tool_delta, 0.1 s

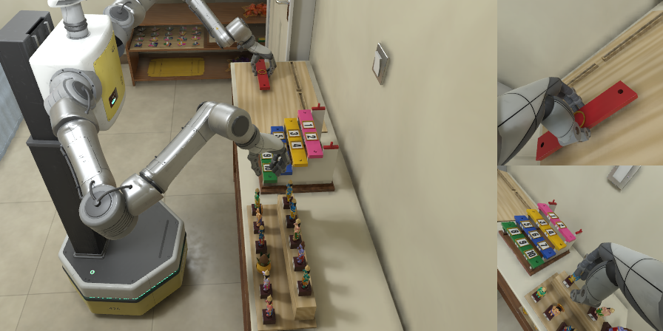R 57 809 853, 0 100 0, 91 0 41, 28, tips 15 29 134, 25 73 135, 7 73 135, -11 74 131. L 75 1008 1682, 0 100 0, -100 0 -6, 39, tips 14 -21 134, 24 -77 135, 7 -77 135, -11 -77 131. Base. Camera 1045, 1 68 73, 100 -1 0

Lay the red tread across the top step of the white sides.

R500499500500500500500t500500499i500500500m500501500r500500500 L531501470500500500485t501484497i499508498m500505499r500502499 B500500500
